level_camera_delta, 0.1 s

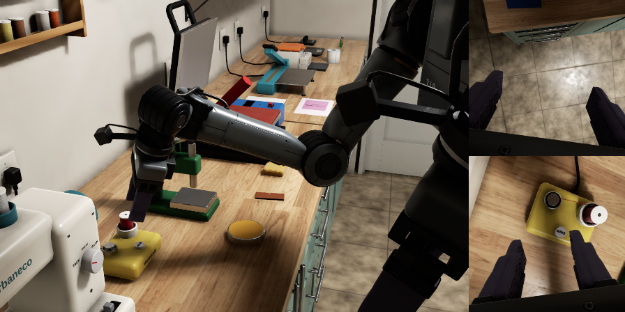R -186 480 826, -32 94 10, -23 -18 96, 50. L 125 257 311, -25 95 20, 58 -2 82, 94. Base. Camera 643, 0 42 91, 100 0 0

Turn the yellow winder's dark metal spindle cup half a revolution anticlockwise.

done
